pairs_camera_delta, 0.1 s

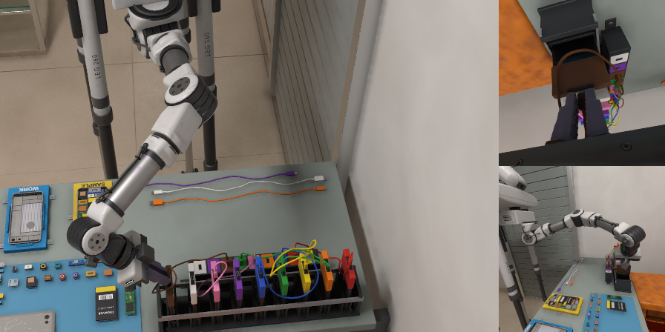R -185 237 1674, 58 44 68, -12 -78 62, 11. Base. Camera 1624, 3 -64 -77

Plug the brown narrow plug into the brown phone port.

position x=+0 y=+6 z=+8 rotation rx=+0.2 ry=-0.2 rz=+0.2 grip=-11
